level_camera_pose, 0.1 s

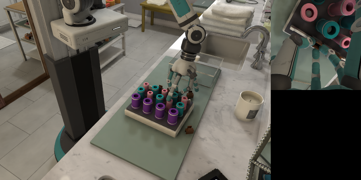R 182 583 720, -18 96 -21, -66 4 75, 13, tips 0 -15 145, 101 -33 138, 9 13 145, -8 11 145, -101 -32 139. Base. Camera 672, 0 62 78, 100 0 0
R545646430482596479434504575013t500500500i500500500m500500500r500500500l500500500 B500500500

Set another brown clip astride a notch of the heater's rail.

R546646430482596479434504575015t500499500m501501500r499501500
